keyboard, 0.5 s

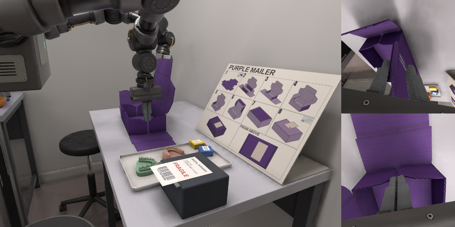R -89 262 798, 2 100 0, -92 2 -40, 1. L -67 150 1071, -20 87 -44, 96 10 -24, 30. Base. Camera 330, 0 29 96, 100 0 0

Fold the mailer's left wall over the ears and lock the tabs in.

R> z5 L> a9 r39 w19 i2 q16 j1
